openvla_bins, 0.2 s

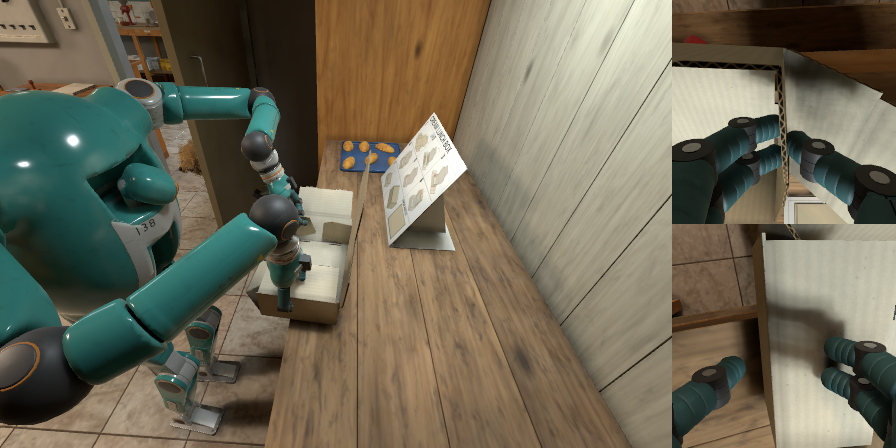R -89 137 626, 1 62 78, 13 -78 61, 52, tips 0 -35 146, 12 35 146, -12 33 146. L -101 -10 850, 39 76 53, 15 -62 77, 0, tips 0 8 145, 12 -8 147, -12 -5 147. Base. Camera 599, 2 -78 -62

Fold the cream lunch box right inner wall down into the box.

128 128 128 128 128 128 107 128 128 128 128 128 128 128 130 129 128 128 129 128 128 128 0 128 125 126 128 130 126 128 130 127 128 128 128
